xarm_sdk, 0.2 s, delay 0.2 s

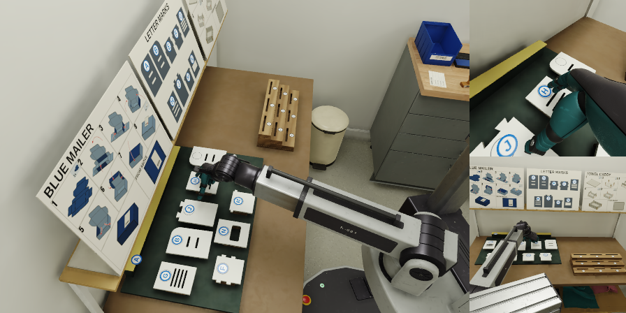R 626 -434 79, 43 10 -90, -10 -98 -15, 93, tips 15 -10 122, 24 104 119, 7 105 122, -8 32 78, -18 32 70. Base. Camera 676 371 1139, -14 -65 -75, -98 19 3
arm.set_servo_cartesian([625.6, -434.5, 79.0, -170.3, -24.3, -9.9])
arm.set_gripper_position(850)
arm.move_thumb(14.6, -10.3, 122.4)
arm.move_index(24.2, 103.6, 119.1)
arm.move_middle(6.7, 104.5, 122.4)
arm.move_ring(-8.4, 31.6, 78.5)
arm.move_little(-18.1, 32.1, 70.5)
base.move(0.0, 0.0, 0.0)

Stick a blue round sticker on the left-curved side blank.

arm.set_servo_cartesian([618.5, -457.5, 78.8, -170.3, -24.2, -10.0])
arm.move_thumb(15.3, -10.0, 122.5)
arm.move_index(24.2, 103.8, 119.4)
arm.move_middle(6.1, 105.2, 123.2)
arm.move_ring(-9.2, 31.3, 77.4)
arm.move_little(-17.9, 32.3, 71.0)
